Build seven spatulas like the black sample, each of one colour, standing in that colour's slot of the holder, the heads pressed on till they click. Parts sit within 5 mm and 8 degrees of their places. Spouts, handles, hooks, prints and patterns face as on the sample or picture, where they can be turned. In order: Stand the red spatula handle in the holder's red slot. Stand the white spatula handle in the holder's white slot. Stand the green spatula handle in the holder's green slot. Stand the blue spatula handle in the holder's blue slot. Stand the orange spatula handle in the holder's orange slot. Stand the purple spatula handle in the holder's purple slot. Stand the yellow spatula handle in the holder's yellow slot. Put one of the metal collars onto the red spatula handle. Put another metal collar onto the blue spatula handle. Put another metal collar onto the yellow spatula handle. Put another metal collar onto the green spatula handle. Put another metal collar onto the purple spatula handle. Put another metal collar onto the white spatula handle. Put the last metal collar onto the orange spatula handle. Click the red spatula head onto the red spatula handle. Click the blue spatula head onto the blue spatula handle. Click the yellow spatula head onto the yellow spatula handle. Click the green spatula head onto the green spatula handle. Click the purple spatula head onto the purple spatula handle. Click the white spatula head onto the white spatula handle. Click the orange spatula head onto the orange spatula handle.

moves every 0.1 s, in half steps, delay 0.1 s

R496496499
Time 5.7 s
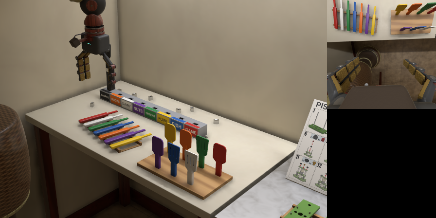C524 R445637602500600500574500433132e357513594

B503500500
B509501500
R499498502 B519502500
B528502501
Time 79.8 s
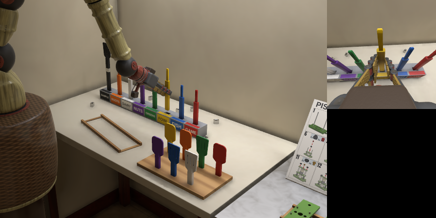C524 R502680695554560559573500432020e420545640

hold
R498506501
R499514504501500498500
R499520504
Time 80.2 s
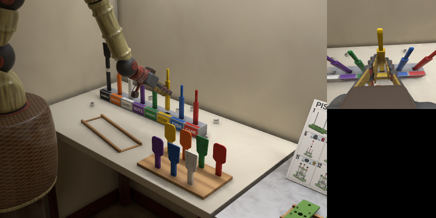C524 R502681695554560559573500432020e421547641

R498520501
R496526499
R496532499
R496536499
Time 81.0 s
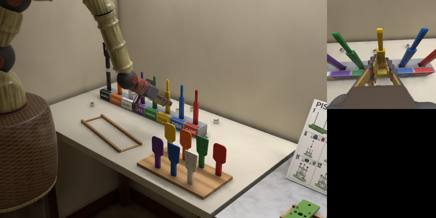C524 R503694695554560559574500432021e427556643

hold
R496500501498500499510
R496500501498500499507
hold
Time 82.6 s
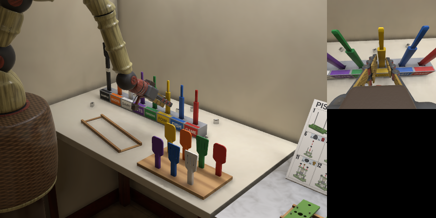C524 R502693694555560558573499432028e427555642

R456438442499510489500
R466436441496524478500
R486442444484530467500
R509446444465522455500
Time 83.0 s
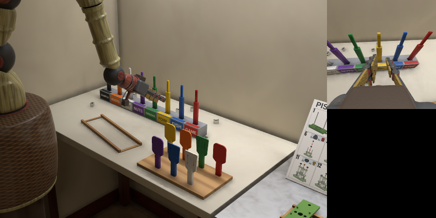C524 R495682684564556553568493427028e417546637

R525448445443506451500
R533450449426484459500
R534454459418468474500
R541456472415458493500
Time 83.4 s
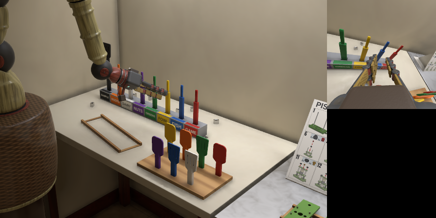C524 R498672673581548532556449435028e408542638

R543462485418454511500
R549464501427452524500
R548472507436454530500
R541476509450462526500
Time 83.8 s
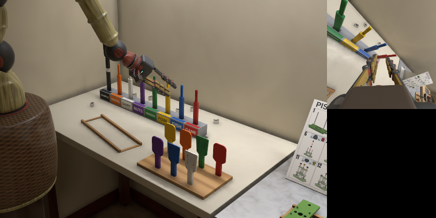C524 R508664670567571524573431499028e405531635

R530482512468470520500
R524486513479476517500
R526486511483478516500
R527486509482476514500
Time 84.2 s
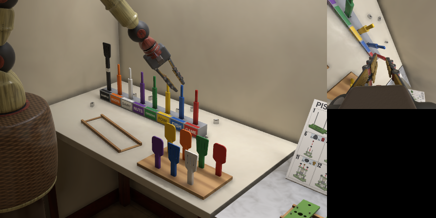C524 R516662673551584518579446530028e410530637

R527486514479474515500
R541482526476464520500
R558478537470454525500
R568480541470448527500
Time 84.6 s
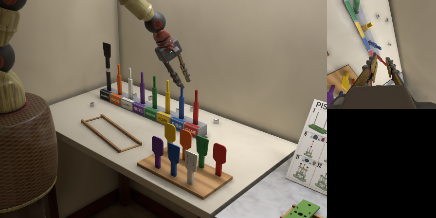C524 R522659676538591514577460550028e416533640

R566486539475448524500
R560490537482448520500
R557492536485448517500
R560506539486444513500
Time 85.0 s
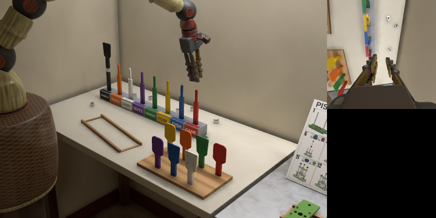C524 R537657684517598506557485581028e433548647

R567526543488440507500
R564554540490444499500
R554572531492452492500
R537594523494464490500
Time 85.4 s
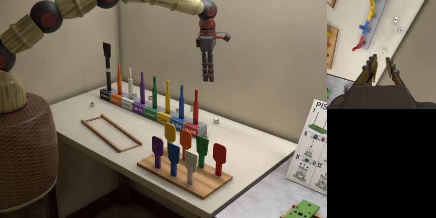C524 R552664693509600501516497599028e450576656

R525612515497474489500
R512628509498484491500
R503628503
R498608499
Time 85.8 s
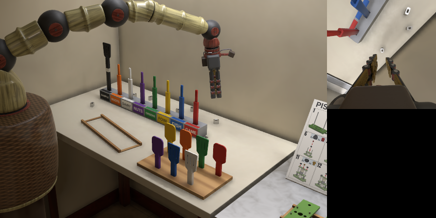C524 R557684696513599500500500600028e453589659

R496580499
R496546499
R494522498501500498500
R494506498
